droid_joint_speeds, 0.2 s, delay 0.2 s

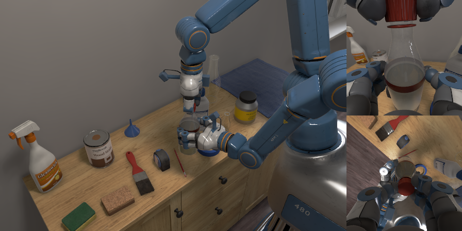R joints 35 -8 1 120 -19 58 121, 272 -410 1016, 0 0 -100, -83 -56 0, 20, tips 0 -22 116, 17 21 116, -14 21 118. L joints -60 71 -4 106 -26 -61 92, 272 -411 917, 13 -98 -13, -99 -13 -1, 57, tips 0 41 116, 15 -38 117, -15 -38 117. Torso joints 119. Camera 785 53 1552, -53 -55 -64, -71 70 -2

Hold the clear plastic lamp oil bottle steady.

[-0.02, 0.00, -0.02, -0.02, 0.00, 0.02, -0.17, 0.83, 0.000, -0.021, 0.009, 0.010, 0.010, 0.000, 0.003, 0.022, 0.008, 0.00, 0.00, 0.00, 0.00, 0.00, 0.00, 0.00, 0.63, 0.000, 0.000, 0.000, 0.000, 0.000, 0.000, 0.000, 0.000, 0.000, 0.000]
